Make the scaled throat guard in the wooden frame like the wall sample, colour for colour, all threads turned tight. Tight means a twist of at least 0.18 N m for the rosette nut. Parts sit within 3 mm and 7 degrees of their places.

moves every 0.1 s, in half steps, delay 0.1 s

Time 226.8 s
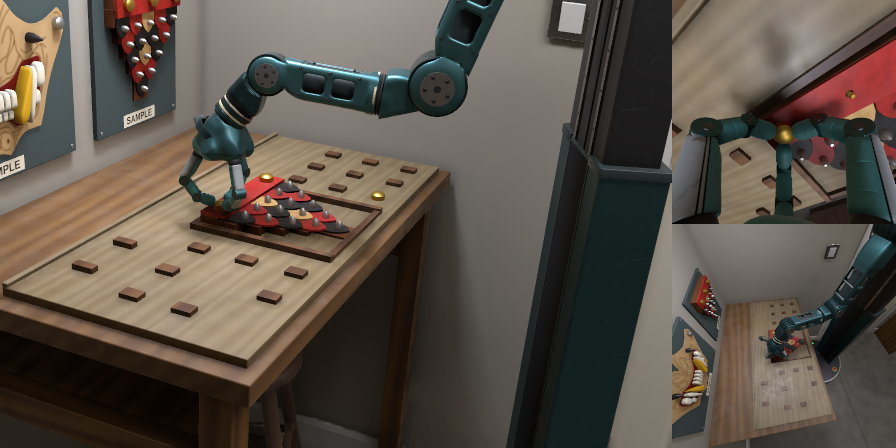C523 R463638584500600499600500504021t500481635i517510635m484509635e546577576

Rt500498500i502501500m498501500
R500498502t500497500i503502500m497502500
Rt500494500i505503500m494503500
Rt500494501i505503501m494503501
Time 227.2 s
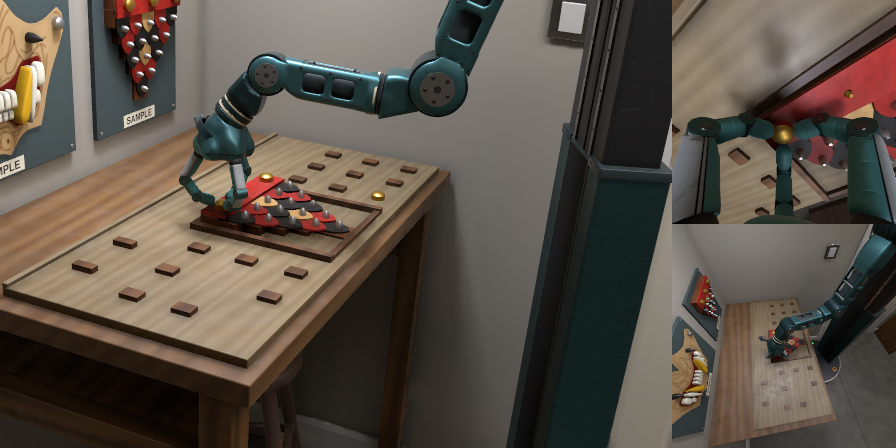C523 R464638584500600500600500504028t500477635i520511635m481511635e546577576

hold
hold
hold
R500492500m499501500e500492500
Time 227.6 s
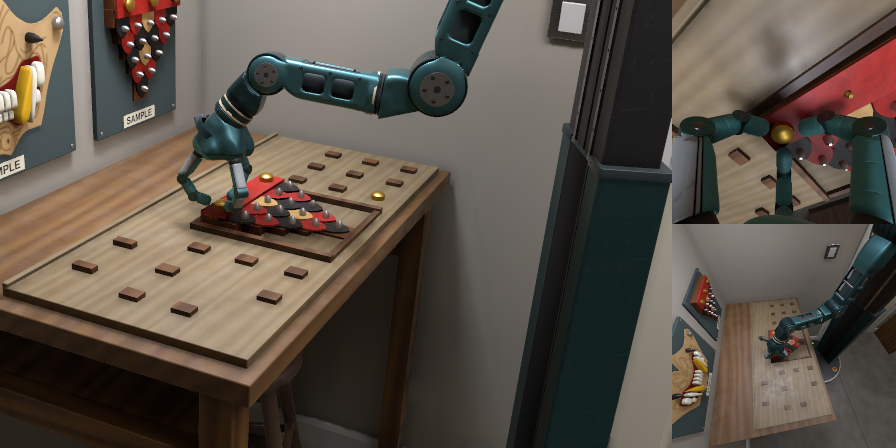C523 R463637584500600500600500504037t500473636i523513636m477513636e546577576

R500482500e500482500
R500478500e500478500
R500486500e500486500
hold
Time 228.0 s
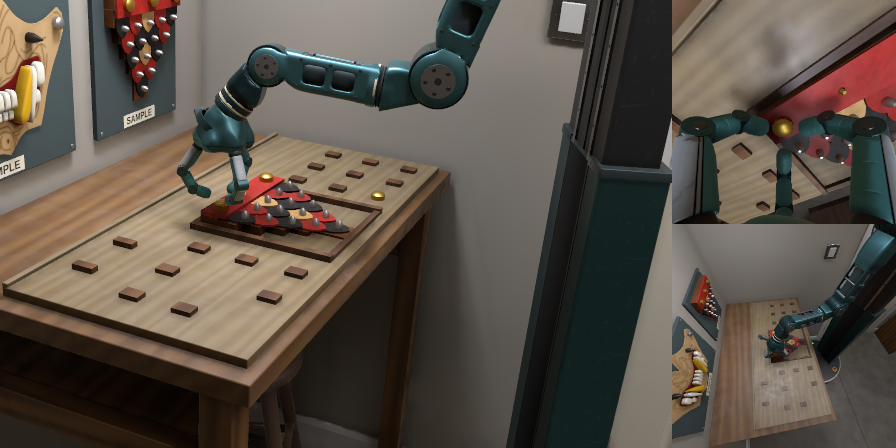C523 R463634584500600500600500504038t500473636i523513636m476514636e546573576

hold
R507492505500498500500
R518486511500496500500
R539486523500490500500
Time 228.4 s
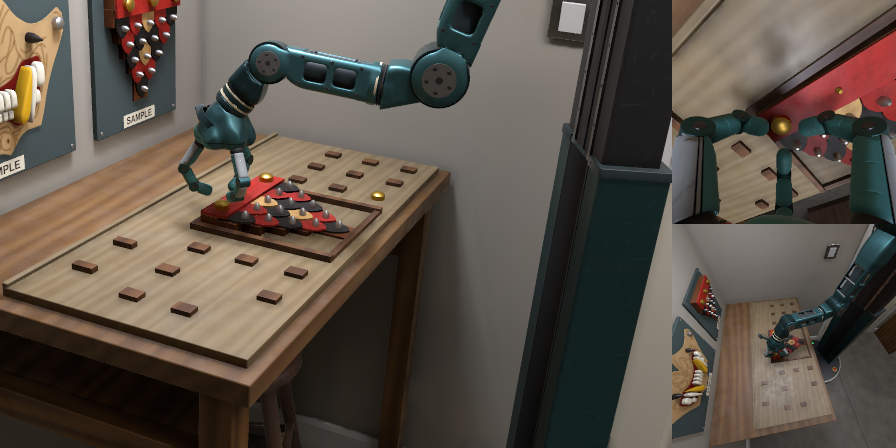C523 R465632585500600500600500506038t500473636i523513636m476514636e548574576

R558490534500484500500
R574496547500480500500
R586498555500476500500
R591500558500474500500
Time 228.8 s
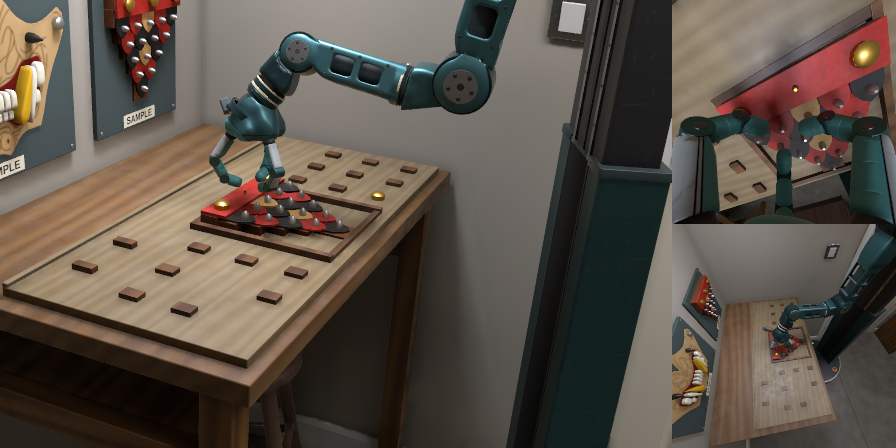C523 R480631595500600500598500520038t500473636i523513636m476514636e560576576

R593500557500474498500
R593500557500474498500
R591502560502474498500
R591502560502474498500
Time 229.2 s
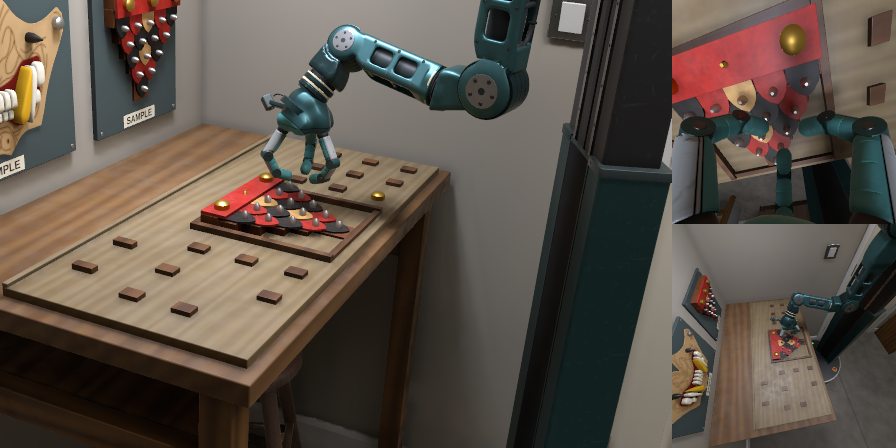C523 R501631607499600500592501539038t500473636i523513636m476514636e569576573

R593502559500476498500
R593502559500476498500
R591506558502474498500
R577516550502478498500
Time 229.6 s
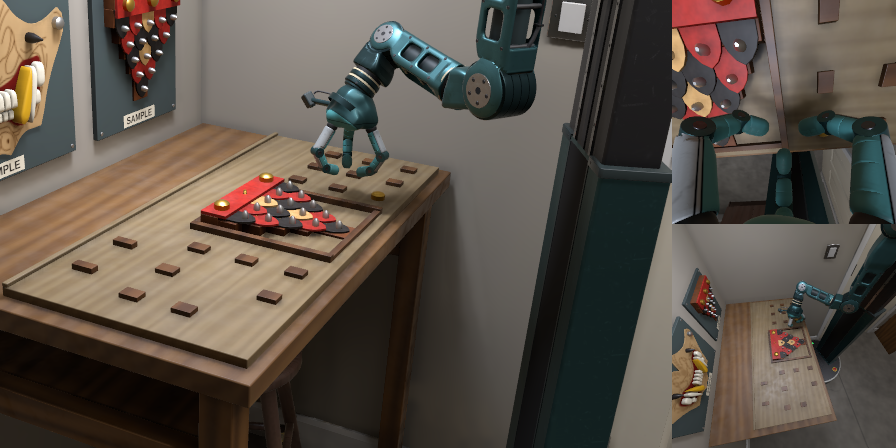C523 R521631619499600499583501555038t500473636i523513636m476514636e569576572

R561526541502482498500
R540530527501488496500
R523526514
R509516506500498498500
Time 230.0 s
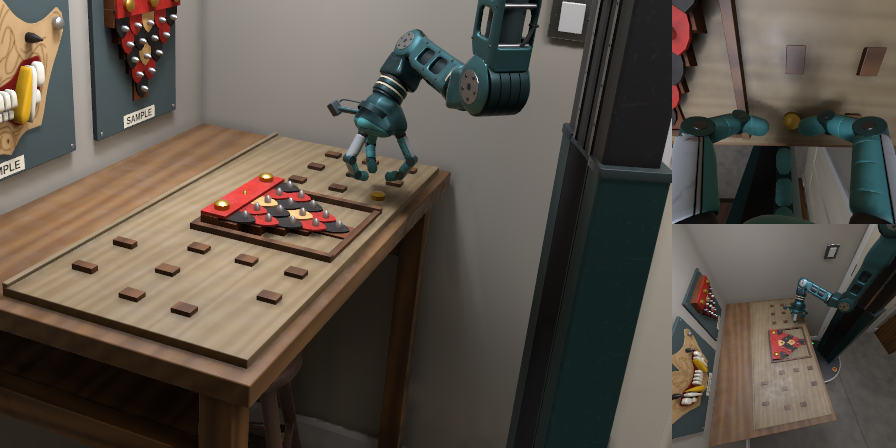C523 R530637625500600500578500563038t500473636i523513636m476514636e568576575

hold
hold
hold
R505516503
R507532507
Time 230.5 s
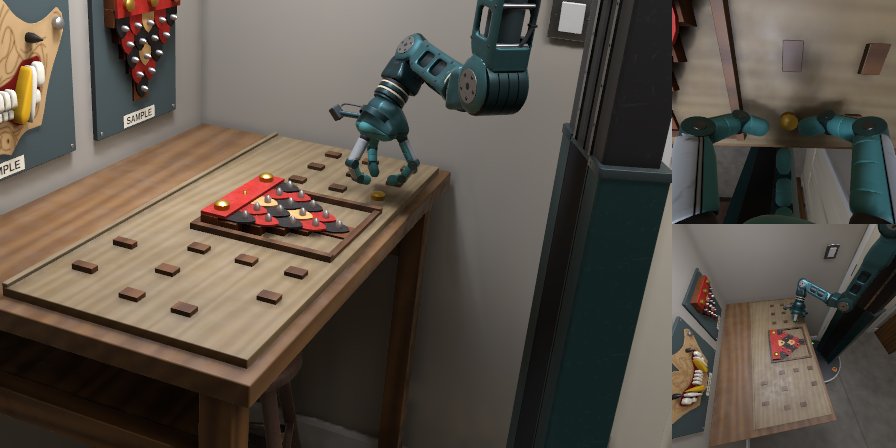C523 R531638626500600499578500563038t500473636i523513636m476514636e568576576

R505536507
R503532504
R502524502
R502514500502500500500
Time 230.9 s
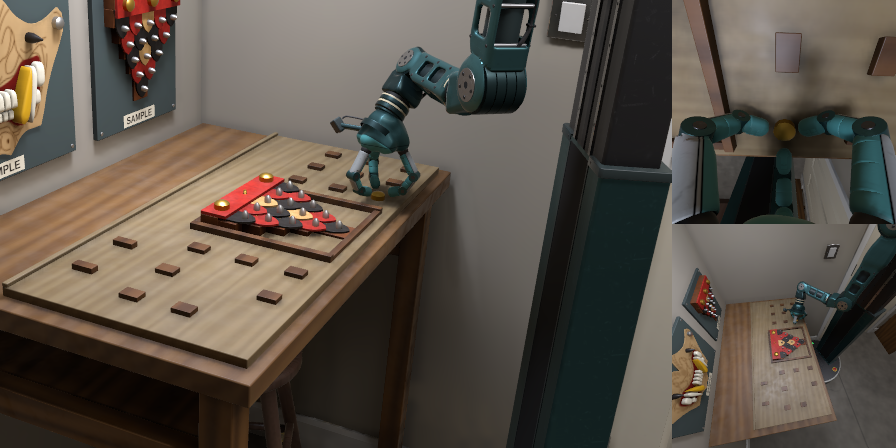C523 R532645627500600499578501563038t500473636i523513636m476514636e567576577

R500506500
hold
hold
Rt500503500i498499500m502499500
Rt500505500i496498500m504498500
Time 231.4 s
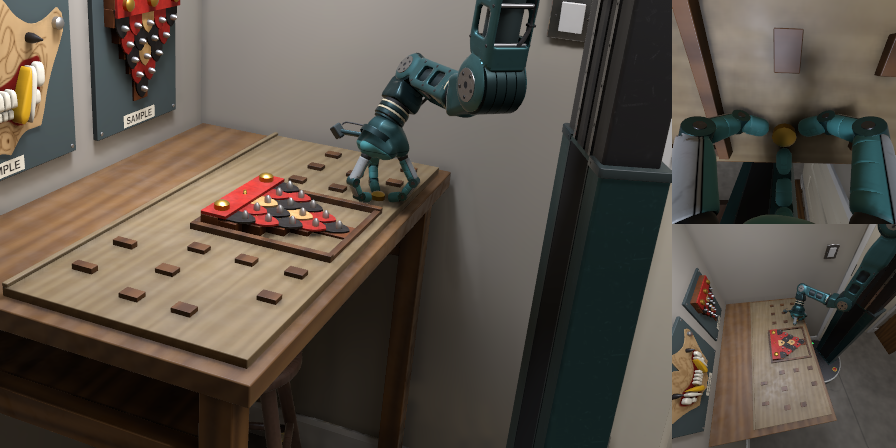C523 R532647627500600500578500563038t500473636i523513636m476514636e567576577

hold
Rt500504500i496498500m504498500
Ri496498500m504498500
Rt500503500i496498500m504498500
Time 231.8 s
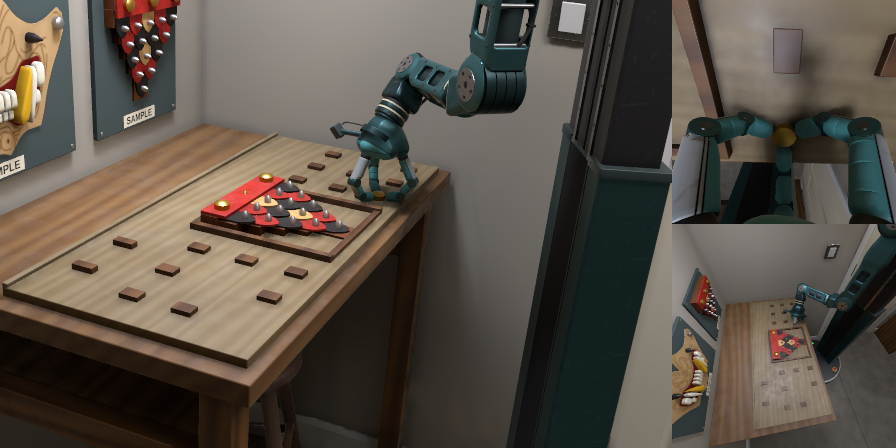C523 R532647627500600500578500563027t500478636i519511636m481511636e567576577

Rt500503500i496498500m504498500
Rt500500499i498499499m502499499
Rt500503497i493496495m507496495
Rt500507495i489493492m511494492
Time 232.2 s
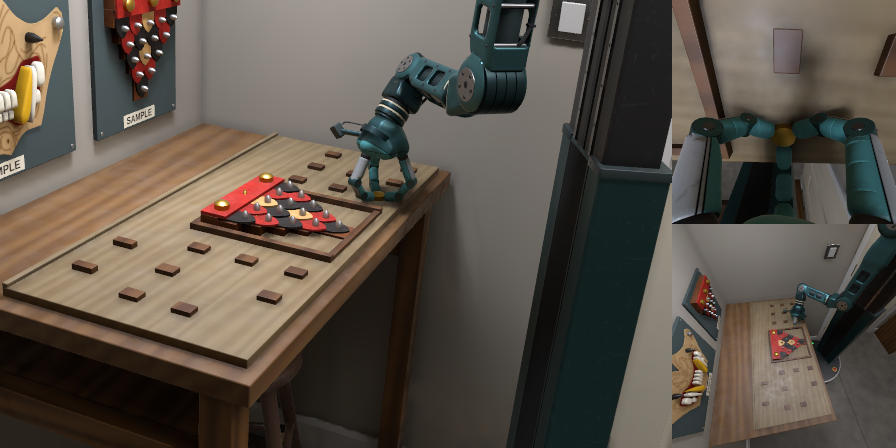C523 R532647627500600500578500563024t500479636i517510637m483510637e567576577

Rt500508495i488493492m511493492
R500494500i489494493
R500488500
R500480500
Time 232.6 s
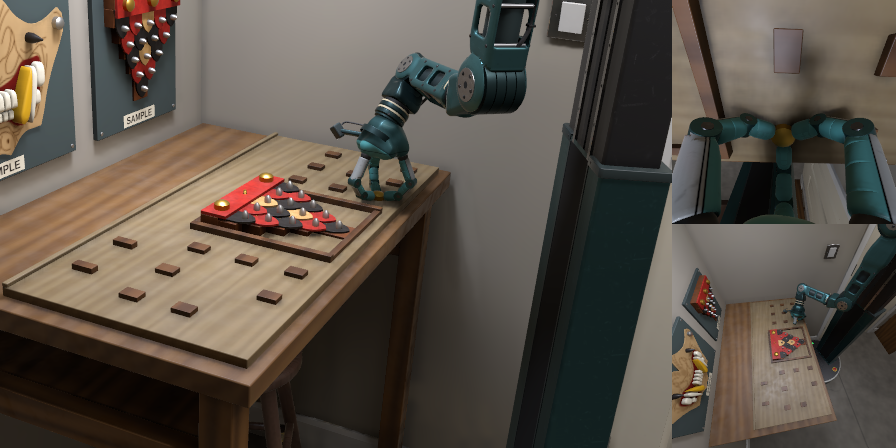C523 R532646627500600500578500563022t500480635i516509636m484509635e567576577

R498472498
R491456496500496500500
R480444490500490500500
R458442484500482500500
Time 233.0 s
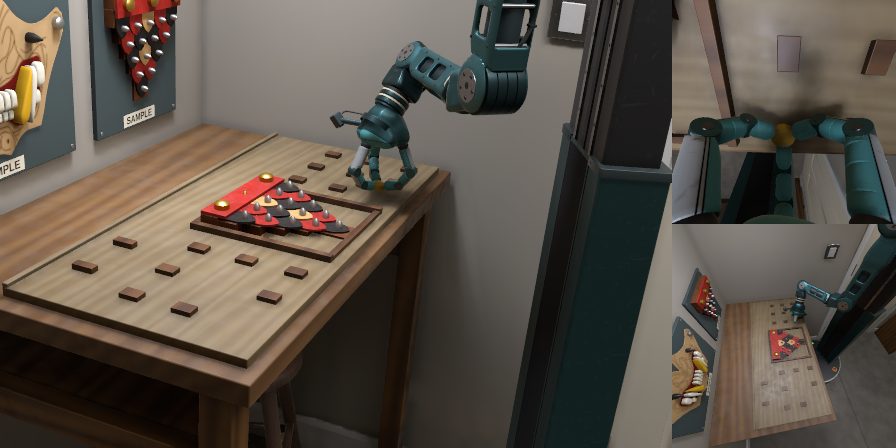C523 R530638626500600500576500565022t500480635i516509636m484509635e567576576

R438448475498474500500
R427466469498468500500
R422486468500466500500
R422496468500464500500
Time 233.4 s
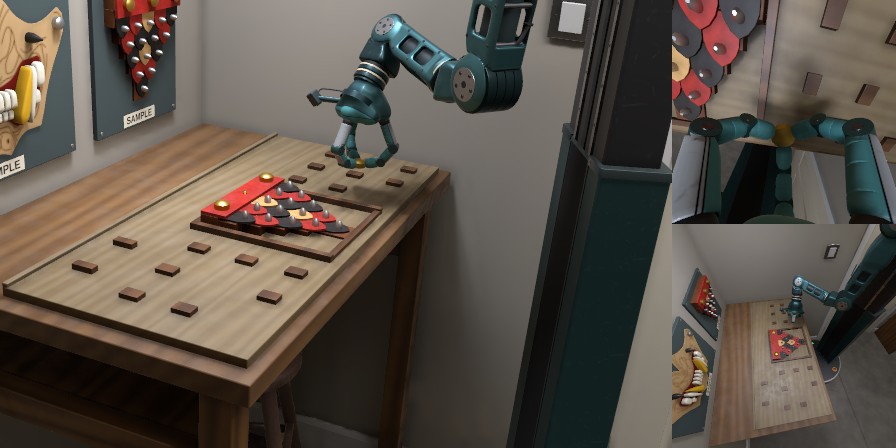C523 R517629621500600500561500579022t500480635i516509636m484509635e563576581

R422498468498464500500
R422500468498466500500
R422500468500466502500
R421500469500466502500
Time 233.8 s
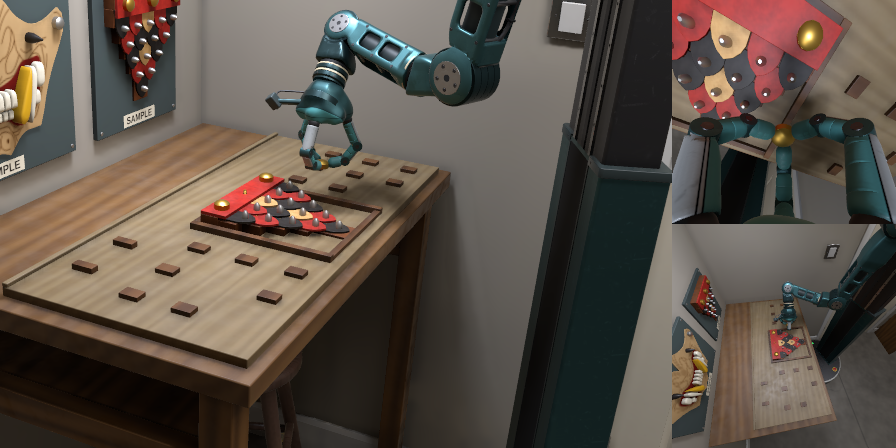C523 R500629614501600500539499592022t500480635i516509636m484509635e554574586

R422500468498466500500
R423500470498466500500
R425500470498468502500
R436500474500472502500
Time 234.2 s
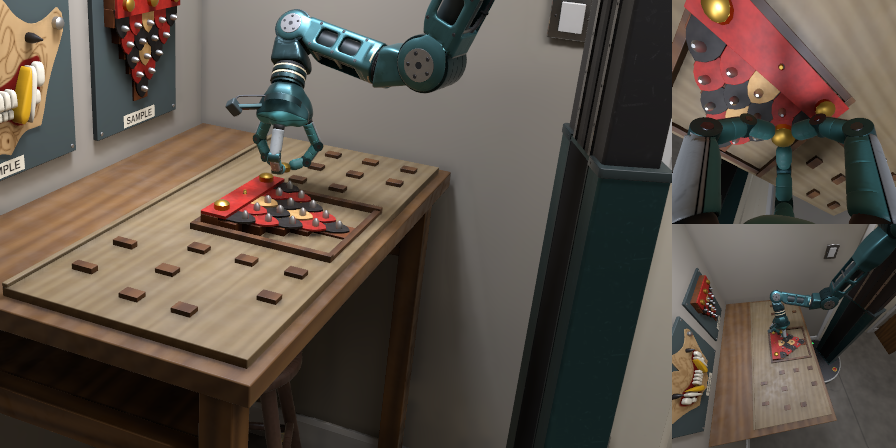C523 R483629607501600500513500599022t500480635i516509636m484509635e539569590

R449500479500476500500t500507496i490493492m510493493
R462500485498482500500
R473502489498488502500
hold
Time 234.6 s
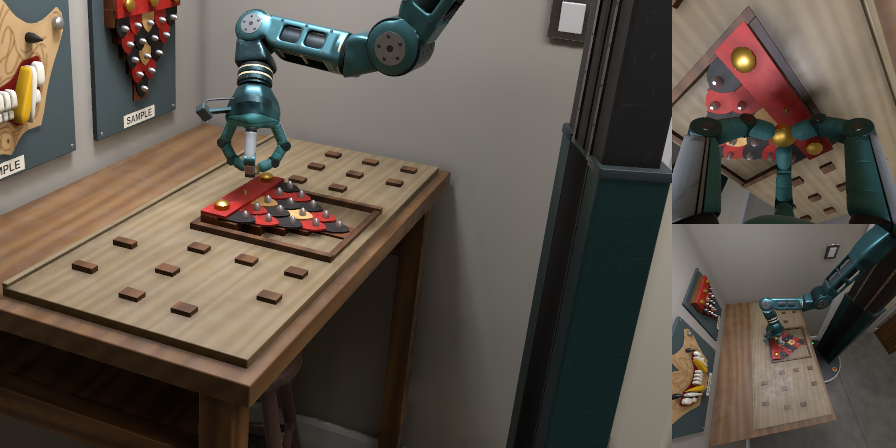C523 R472629603501600500497500600022t500480635i516509635m484509635e530565592

R498500498
Ri490493492m510493493
Ri490493492m510493493
R500502500i490493492m510493492
R500514502i490493492m510493492
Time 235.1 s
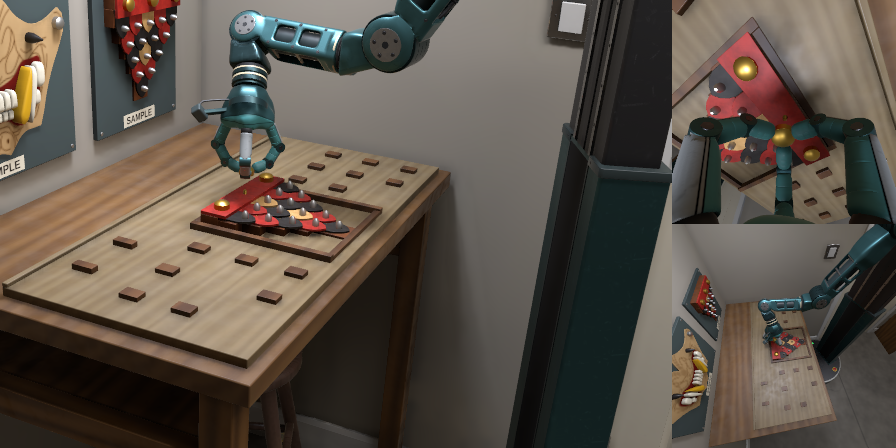C523 R471630602500600500496500600022t500480635i516509635m484509635e530565592

R498526502i490492492m510493492
R498530502i490492492m510493493
R500528500i490492492m510493493
R500520500i490492492m510493493
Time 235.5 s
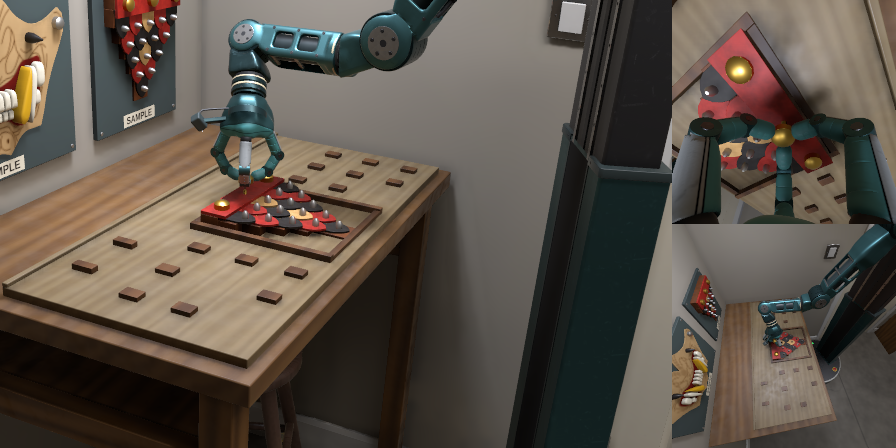C523 R471635603500600500496500600022t500480635i516509635m484509635e529564592

R500512500i490492492m510493493
R500508500i490492492m510493493
R500506500i490492492m510493493
Ri490492492m510493493
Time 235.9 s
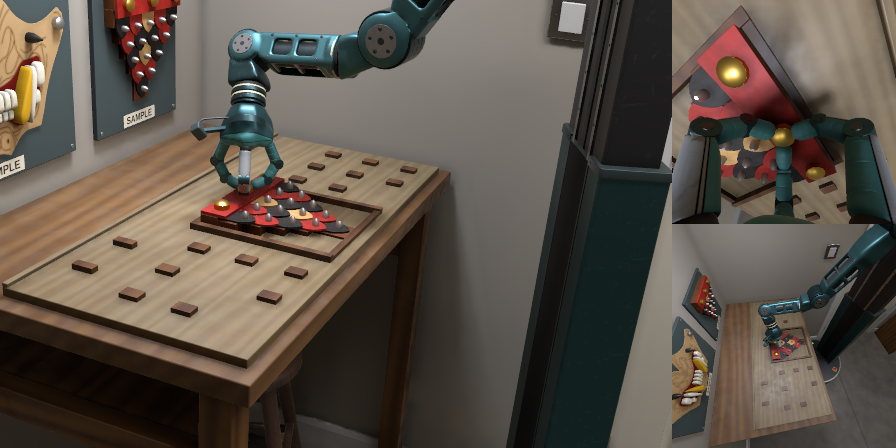C523 R471638603500600500496500600022t500480635i516509635m484509635e528564593

Ri490492492m510493493
Ri490492492m509493493
Ri490492492m509493493
R500502500500506500500i490492492m509493493
R502504500500538500500i490492492m509493493
